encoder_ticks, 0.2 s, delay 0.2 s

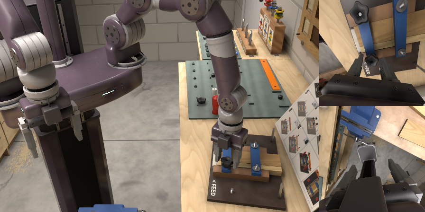R joints -11 -8 30 119 0 39 11, 321 -139 1162, 0 0 -100, 0 -100 0, 94. L joints 20 41 36 87 0 17 -87, 416 319 932, 0 0 -100, 92 39 0, 49. Torso joints 859. Base. Camera 957 -245 1630, -72 44 -54, 55 84 -4
1925,1952,2392,3406,2047,2491,2172,94,2276,2513,2455,3034,2045,2236,1058,49,859,0,0,2048

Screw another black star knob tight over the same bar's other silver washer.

1925,1952,2392,3406,2047,2491,2172,94,2276,2513,2457,3031,2045,2240,1659,49,859,0,0,2048
